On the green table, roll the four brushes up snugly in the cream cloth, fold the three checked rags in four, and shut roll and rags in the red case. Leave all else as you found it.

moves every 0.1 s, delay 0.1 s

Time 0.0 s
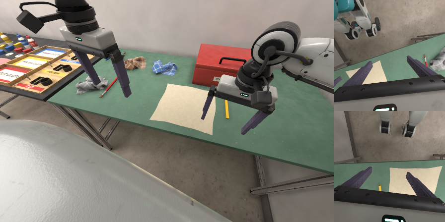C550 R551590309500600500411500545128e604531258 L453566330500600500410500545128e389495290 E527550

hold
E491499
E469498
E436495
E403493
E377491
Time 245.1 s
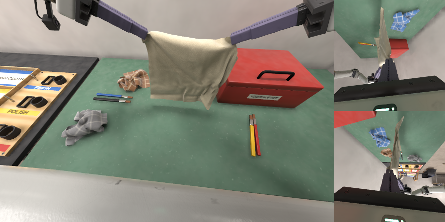C554 R544537337424553538455500411002e630539256 L486536343582553520477499597002e379523279 E506554

hold
hold
hold
hold
hold
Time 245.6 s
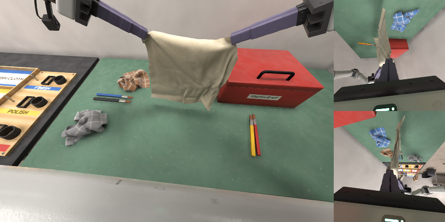C554 R544537337424553538455500411002e629539256 L486536343582553520477499597002e379523279 E506554

hold
hold
hold
hold
hold
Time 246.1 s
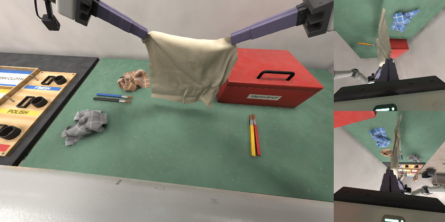C554 R544537337424553538455500411002e629539256 L485536343582553520477499597002e379523279 E506554

hold
hold
hold
hold
hold
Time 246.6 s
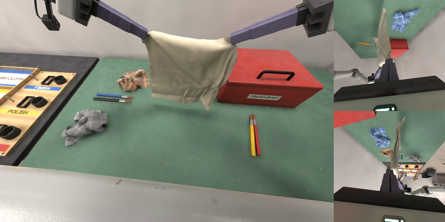C554 R544537337424553538455500411002e629539256 L485536343582553520477499597002e379523279 E506554

hold
hold
hold
hold
hold
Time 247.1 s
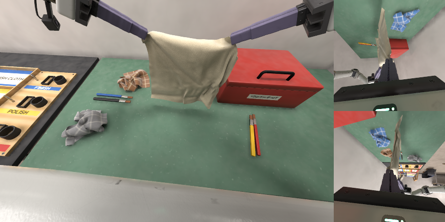C554 R544537337424553538455500411002e629539256 L485536343582553520477499597002e379523279 E506554

hold
hold
hold
hold
hold
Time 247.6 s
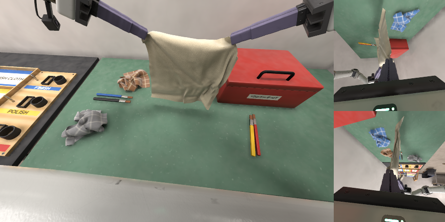C554 R544537337424553538455500411002e629539256 L486536343582553520477499597002e379523279 E506554

hold
hold
hold
hold
hold
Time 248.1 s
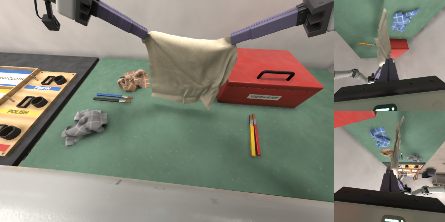C554 R544537337424553538455500411002e629539256 L486536343582553520477499597002e379523279 E506554

hold
hold
hold
hold
hold
hold
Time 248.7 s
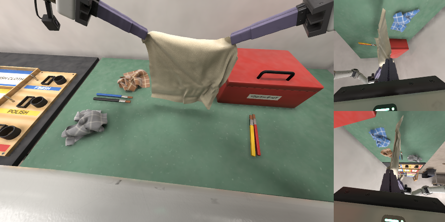C554 R544537337424553538455500411002e629539256 L485536343582553520477499597002e379523279 E506554

hold
hold
R497499488500498500500 L496499488499502500500
R494498476500496500500 L492498475499504500500
R493497470500495500500 L490497470500504500500
R493497470499495500500 L490498471500505500500
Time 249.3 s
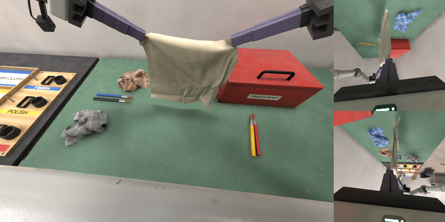C555 R543536331423553536458501409002e631539254 L484536338583553518479500598002e376524276 E506554

R493498471499495500500 L491498472500505500500
R493498471500495500500 L491498472499505500500
R493497471500495501500 L491498471499505500500
R493497471499495501500 L490498471500505500500
R494498472499495500500 L491498472500505500500
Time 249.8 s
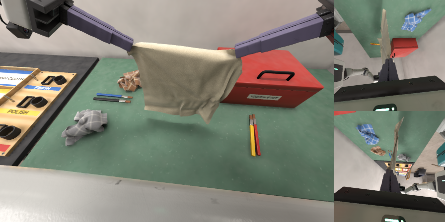C554 R539535315420553529466500406002e634539247 L479535322584553511487500599002e371526267 E506554

R494498473500495499500 L492498473499505500500
R496499475500496500500 L494499475499504500500
R497500477e504493483 L495499477500503500500
R497499478500498500500 L496500478
R498499479 L496500479500502500500
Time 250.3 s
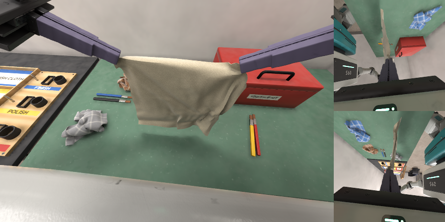C554 R536534301418553523472500404002e636537239 L475534308585553505494500600002e367529258 E506554

R498500479500498500500 L497499480500502500500
R498500479500498500500 L497499479500502500500
R499500479500498500500 L497500479500502500500
R499500479499498500500 L497500479500502500500
R498500480499498500500 L497500480499502500500
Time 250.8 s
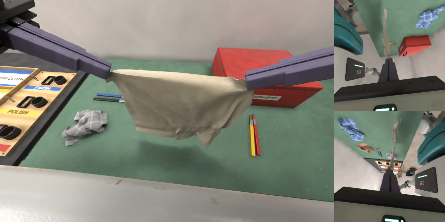C554 R534534289418553521475500403002e637535229 L474534296585553502497500600002e364530250 E506554

R498500480500498499500 L497500480499502500500
R498500480500498499500 L497499479500502500500
R498500479500498500500 L497499479500502501500
R499499481500498500500 L498500482500502501500
R499499484500498500500 L498500484500502500500
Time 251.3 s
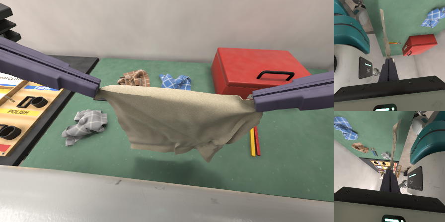C554 R533534278417553518478500402002e638531219 L472534285585553500500500600002e363532242 E506554

R499500489 L498500489
R500500494 L499499494
R501500497 L499500497500501500500
hold
hold
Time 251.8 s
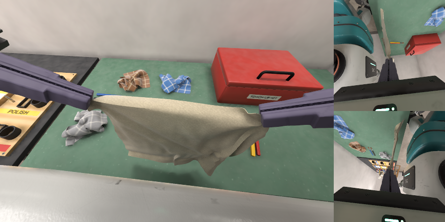C554 R533534272417553517480500402002e637529213 L472534279585553498502500600002e363533238 E506554

hold
hold
R501506505500500499500 L500506505500500501500
R502513510500500498500 L500512510500500502500
R503515512499500497500 L501515513500500503500
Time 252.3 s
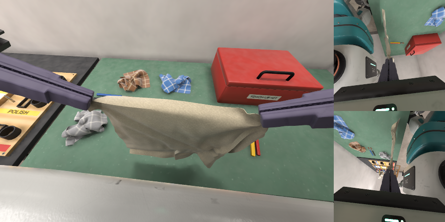C554 R533535273417553517480500402002e637530214 L472535280585553498502500600002e363533239 E506554

R503515512499500497500 L501515513
R503516512500500497500 L500515513500500502500
R503516514500500497500 L500516514500500503500
R503517516500500496500 L501518516501500505500
R504520518499500494500 L501520518501500506500
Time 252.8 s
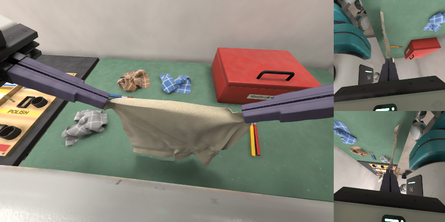C554 R534544280419557516481500402002e638532220 L472544287582557497503501600002e363532244 E506554

R504521520499500493500 L501520520501500507500
R504521521499499492500 L501521522501501507500
R504522521499499492500 L502522522500501507500e507495523
R504522522499500492500 L502522522500500507500e507495522
R504522522499500493500e494507526 L501521522501500508500e507495523
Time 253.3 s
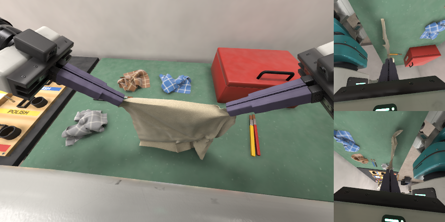C554 R535555290426566513483500402002e636539235 L474555297575566496505501600002e366531255 E506554

R504521521499499493500 L501521522501501508500
R504521521499499492500 L501521522501501507500
R504522522499500492500 L501522521501501507500
R505521522499500493500 L501521521501500507500
R505521521499500493500 L501521522501500507500
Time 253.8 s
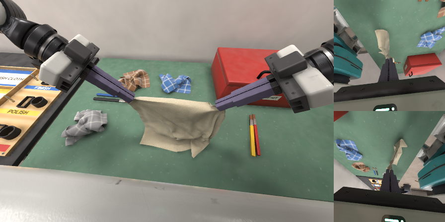C554 R536566302435575510484500401002e632543249 L475566309566575495507500600002e371529268 E506554

R504522521499499492500 L501522522501501508500
R504522521499499492500 L500522521501501508500
R505522520499500491500 L500522520501500508500
R505522519499500490500 L500522519501500509500e515495519
R504522518499500490500 L500523519501500510500
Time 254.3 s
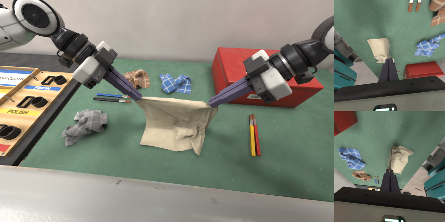C554 R537578313444583508486499401002e627547260 L476578320556583495508500600002e378529279 E506554

R505523518499500490500 L500523520502500510500
R505523518499500490500e487499518 L500523519502500510500
R505522518499499490500 L500522518501501510500
R505522519499499490500 L500523518501501510500
R505523519499500489500 L499523519501500510500
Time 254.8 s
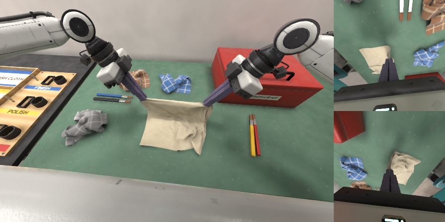C554 R538590323458591505487499401002e619548270 L478590330542591496509500600002e388528290 E506554

R505523518500500489500 L499523519502500510500
R505522518500500490500 L499522519502500510500
R506522518499500490500 L499523518502500511500
R506522518499500489500 L499523518501501511500
R506521518499500489500 L499521518501501510500
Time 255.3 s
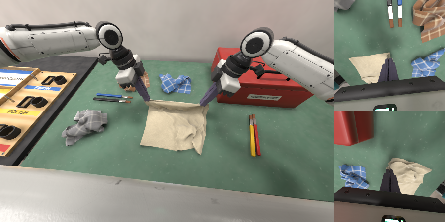C554 R539602333474596503488499401002e610550279 L479602340526597497510500599002e400530299 E506554

R505519517499499490500 L498519517502500510500e526499513
R505517514499500491500 L498517515502500509500
R505515512500500492500 L498515514502500508500
R505513511500500493500 L498514512501500507500
R505511510500500493500 L498512510501500507500
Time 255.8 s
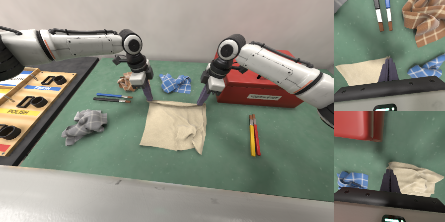C554 R540612341489599501489499401002e599550287 L480611348511599499511500599002e412531306 E506554

R505506506 L497507506
R504502502
hold
R504501500 L496501501
R504502500499501498500
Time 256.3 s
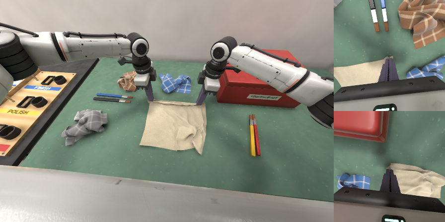C554 R540614344493600501489500401002e596550289 L480614350507600499511500599002e417532307 E506554

R504503500499501496500 L497502501500499503500
R503504500499500495500 L497504501500499505500
R503504500499500494500 L497505501501500506500
R503503500500501494510 L497504501501500506510
R503503500500501496507 L497503502500500504507
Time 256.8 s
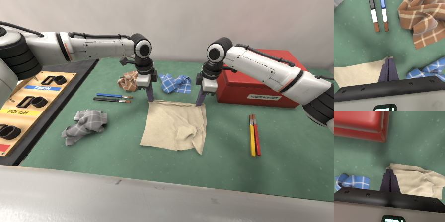C554 R540616344498600500489499401002e593550290 L480616351502600500511500599002e419532308 E506554

R503503501499500498514 L497503502500500502514
R502503502 L499502502
R501501502500500500516 L501500502500500501514
hold
R500500502 L500500501
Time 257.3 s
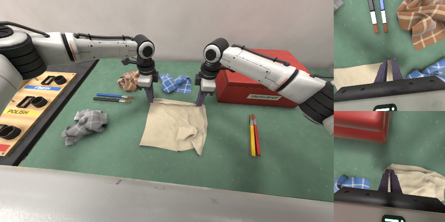C554 R541617345501600499488499401014e592550291 L480616352499600500511500599024e422532309 E506554

hold
hold
hold
hold
hold
R499493500 L501493500500500499500
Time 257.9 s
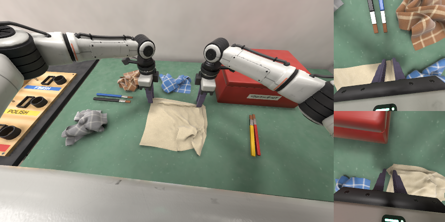C554 R541617345501600499488499401024e592550291 L480617352498600500511500599024e422532309 E506554

R499485500 L502485500
R499481500 L502482500
R499483499e502488501 L501483499
R498484495501500501500e505490500 L501484496500500499500
R498486490 L501486491500500499497e493489497
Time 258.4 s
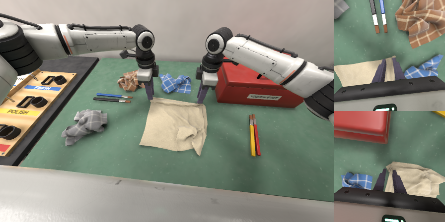C554 R540609345501600500488500401024e592546291 L481609352499600500511500599024e421529308 E506554

R497490481 L499490481e490488496
R496493473499499500497 L498493473
R496496466 L498496465
R496497461 L498497462
R496498459500500500495 L497498460
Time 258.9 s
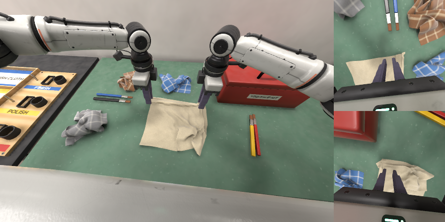C554 R538604331501600501489501401024e598545288 L480604338500600501511499599021e414524306 E506554

R495499459499501500496 L497498460499500500496
R495499459 L498498460e488494494
R496499459499500500500 L498498460e489492494
R496499459 L497499459
R495499460499500500497 L497499460499500500497
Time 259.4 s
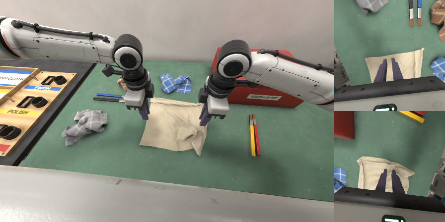C554 R536603308501600501489501401017e605547283 L479603316500600501511499599017e406521302 E506554

R495500463 L498500464
R496502468 L498502469
R498506477e503501498 L499507478
R498509485 L499511485
R499512491 L499515492
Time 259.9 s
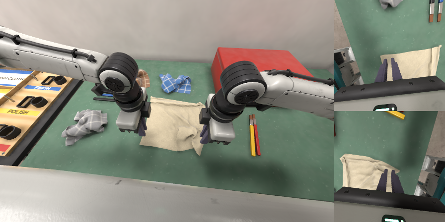C554 R534605292501600501488501401014e607549282 L478605299501600501511499599014e404521301 E506554

R499512495 L499515496
R500508498 L500510498
hold
hold
hold
R499505500 L500504500
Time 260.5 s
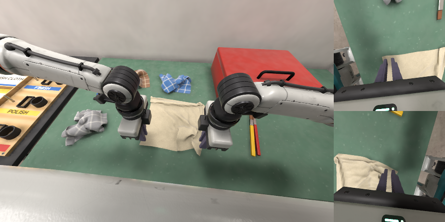C554 R534609290501600500489500401014e608551281 L478610298501600500511500599014e404524301 E506554

R498511499 L500508500
R498513497 L500510500e505502502
R499512497 L500510500500500501500
R499512498500500501500 L500510500
R499512498 L499509500
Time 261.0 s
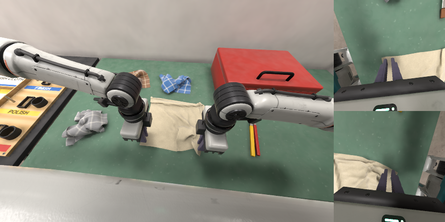C554 R533614289501600500489500401014e607554280 L478615298500600500511500599014e406526302 E506554

R499507498 L499505500
L500502500
hold
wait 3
R500501500 L500500500
L500501500
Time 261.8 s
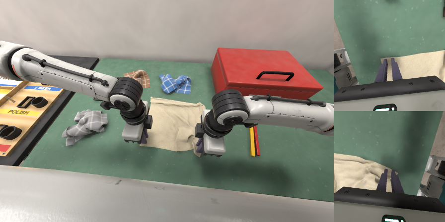C554 R533617288500600500488500401014e607556279 L477617298500600500511500599014e406528303 E506554

L500502500
L500503500
R500501500
L500503500
R502501500 L499503500
R505501500
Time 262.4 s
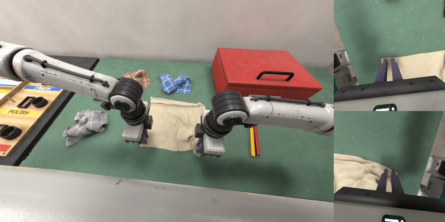C554 R533618288500600500488500401014e607556279 L478618298500600500511500599014e406528303 E506554

R506501499 L498502500
R506502499 L497502500
R507501499 L497502500
R507501499 L497502500
R507502499
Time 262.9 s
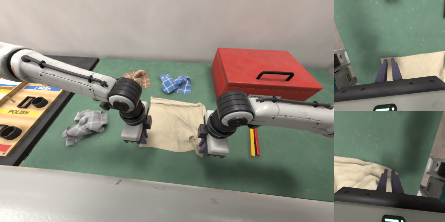C554 R536618288500600500488500401014e610556277 L477618298500600500511500599014e405528302 E506554

R507502499 L497503501
R507502499 L497502501
R507502499 L497502500
R507501499 L497502500
R507502499 L497503500
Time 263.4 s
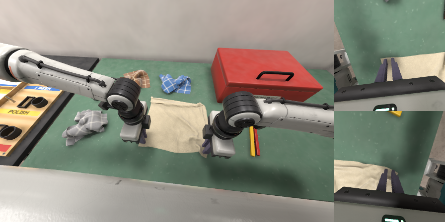C554 R539618287500600500488500401014e613555274 L476618298500600500511500599014e404528302 E506554

R507502499 L497503500
R507501499 L497502500
R506502499 L497502500
R506502499 L497502500
R505502499
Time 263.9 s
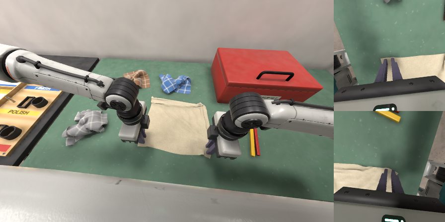C554 R542618287499600500488500401014e616554271 L475618298500600500511500599014e403528301 E506554

L498502500
R502502500
hold
hold
R501502498 L498502498
R500502496 L497502494
